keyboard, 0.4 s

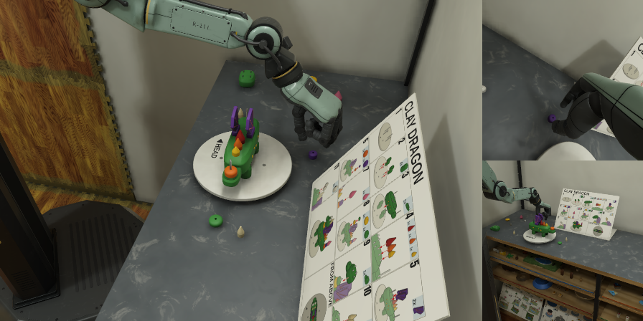R 163 653 754, 0 100 0, 91 0 -42, 20, tips 20 28 149, 20 83 150, 8 52 89, -13 48 80. Base. Camera 715, 0 69 72, 100 1 0

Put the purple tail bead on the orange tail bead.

> f24 x4 thumb -1 4 0 index 1 -3 0 middle 1 1 1
